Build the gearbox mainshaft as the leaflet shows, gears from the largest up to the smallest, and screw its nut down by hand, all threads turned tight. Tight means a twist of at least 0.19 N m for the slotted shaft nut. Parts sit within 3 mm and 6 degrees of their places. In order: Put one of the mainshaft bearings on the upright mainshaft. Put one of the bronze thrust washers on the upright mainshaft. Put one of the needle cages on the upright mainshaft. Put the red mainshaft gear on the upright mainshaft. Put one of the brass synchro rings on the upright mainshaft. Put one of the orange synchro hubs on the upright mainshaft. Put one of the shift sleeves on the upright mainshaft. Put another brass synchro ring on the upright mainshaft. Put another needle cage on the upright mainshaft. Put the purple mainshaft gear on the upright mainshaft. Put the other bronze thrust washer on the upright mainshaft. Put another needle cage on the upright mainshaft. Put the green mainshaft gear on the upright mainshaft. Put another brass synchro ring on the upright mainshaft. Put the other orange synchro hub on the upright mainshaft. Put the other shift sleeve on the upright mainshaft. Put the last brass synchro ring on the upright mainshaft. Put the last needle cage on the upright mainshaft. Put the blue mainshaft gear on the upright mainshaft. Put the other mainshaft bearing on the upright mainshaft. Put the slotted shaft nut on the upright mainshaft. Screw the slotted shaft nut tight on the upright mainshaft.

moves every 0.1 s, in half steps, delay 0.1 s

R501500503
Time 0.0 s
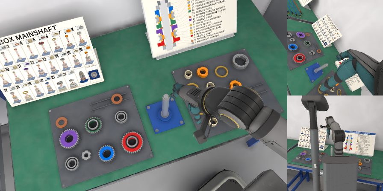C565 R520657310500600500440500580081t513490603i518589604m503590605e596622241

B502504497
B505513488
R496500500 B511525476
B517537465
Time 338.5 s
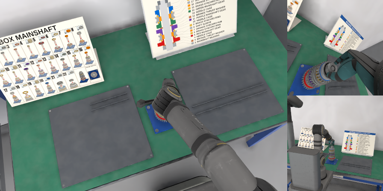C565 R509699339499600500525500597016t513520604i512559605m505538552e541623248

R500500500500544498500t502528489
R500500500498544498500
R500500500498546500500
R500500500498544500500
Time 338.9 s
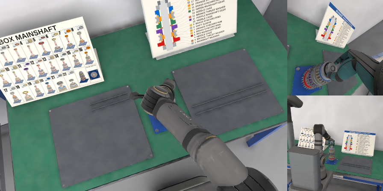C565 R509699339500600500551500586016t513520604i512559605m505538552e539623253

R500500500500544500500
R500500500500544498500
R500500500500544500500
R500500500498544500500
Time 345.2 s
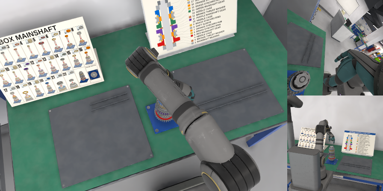C565 R519678326499600501597501476040t513503604i513575605m505537562e535627263

R526478469500482500500
R513488485
hold
hold
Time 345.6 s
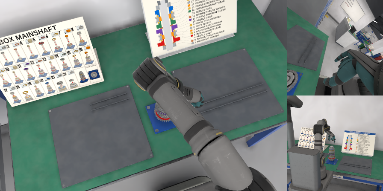C565 R523674319499600501599501489040t513503604i513575605m505537562e539624253

hold
R502500500
hold
hold
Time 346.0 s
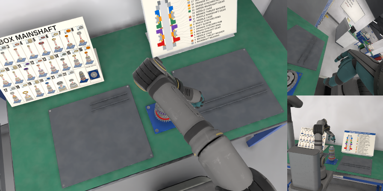C565 R523674319499600500599501489040t513503604i513575605m505537562e539624253

hold
hold
hold
hold
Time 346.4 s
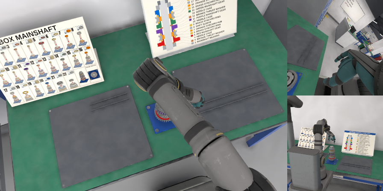C565 R523674319499600500599501489040t513503604i513575605m505537562e539624253

done
